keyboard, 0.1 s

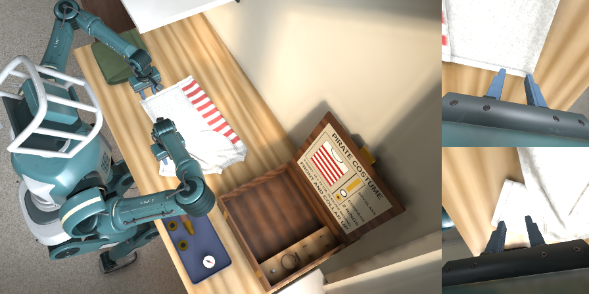R -118 1230 548, 3 100 -3, 84 -1 54, 36. L -224 1231 828, 1 100 0, -84 1 -54, 36. Base. Camera 1284, 5 90 44, 100 -5 0

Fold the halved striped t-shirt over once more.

R> a6 f6 s5 L> a5 f6 s3 x2
